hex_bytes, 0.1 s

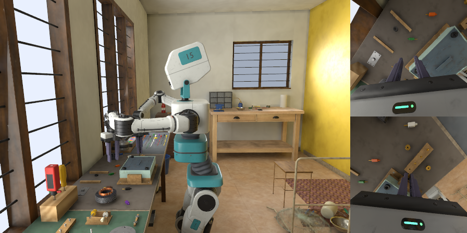R -257 488 1563, -1 100 0, 86 1 50, 8. L -370 448 1303, -4 100 5, 67 0 74, 40. Base. Camera 576, 0 15 99, 100 2 0

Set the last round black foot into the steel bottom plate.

7357C0772807805766FFF8F678E8437EE8488AEB0B800800800
